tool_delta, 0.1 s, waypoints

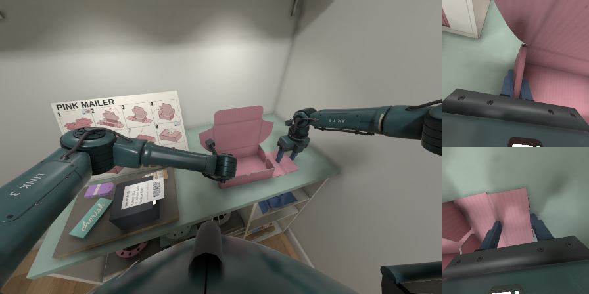R 287 481 446, -4 100 -1, 96 4 26, 61. L -23 472 388, -16 77 62, 97 0 25, 9. Base. Camera 495, 0 68 74, 100 0 0

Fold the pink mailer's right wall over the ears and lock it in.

R500494496486500499499 L495500506500502500499 B500500500
